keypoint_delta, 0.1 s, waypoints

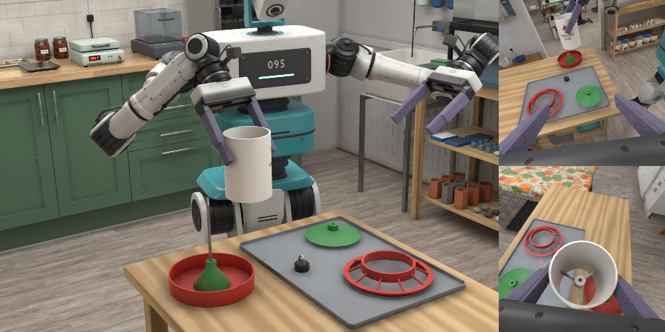R -13 441 1401, 37 77 -52, -81 0 -58, 100. L 378 443 1610, -72 60 -34, -39 4 92, 128. Base. Camera 708, -1 32 95, 100 3 0

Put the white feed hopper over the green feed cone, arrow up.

R457445452482499462467499506 L500500500 B500500500
